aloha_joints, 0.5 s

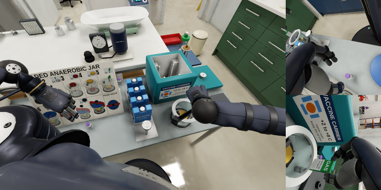R joints 82 29 -106 124 21 -87 53, 492 -76 172, 40 -44 -80, 77 64 3, 16, tips 16 26 125, 15 69 125, 7 45 63, -11 43 56, -22 42 51. L joints 82 125 -101 127 122 -74 -97, 184 409 187, 0 0 -100, -3 100 0, 47, tips 15 -16 124, 24 -78 125, 6 -78 125, -10 -41 66, -22 -39 60. Torso joints 731. Base. Camera 115 30 652, 52 24 -82, 42 -91 0
[1.436, 2.183, -1.757, 2.217, 2.122, -1.299, -1.689, 0.48, 0.015, -0.016, 0.124, 0.024, -0.078, 0.125, 0.006, -0.078, 0.125, -0.010, -0.041, 0.066, -0.022, -0.039, 0.060, 1.423, 0.504, -1.843, 2.166, 0.367, -1.522, 0.924, 0.17, 0.016, 0.026, 0.125, 0.015, 0.069, 0.125, 0.007, 0.045, 0.063, -0.011, 0.043, 0.056, -0.022, 0.042, 0.051, 0.731, 0.000, 0.000, 0.000]

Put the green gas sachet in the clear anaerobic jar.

[1.397, 2.174, -2.003, 2.178, 1.942, -1.317, -2.116, 0.48, 0.015, -0.016, 0.124, 0.024, -0.078, 0.125, 0.006, -0.078, 0.125, -0.010, -0.041, 0.066, -0.021, -0.038, 0.059, 1.423, 0.504, -1.843, 2.166, 0.367, -1.522, 0.924, 0.01, 0.016, 0.034, 0.122, 0.016, 0.062, 0.123, 0.007, 0.045, 0.063, -0.010, 0.043, 0.056, -0.021, 0.041, 0.052, 0.732, 0.000, 0.000, 0.000]
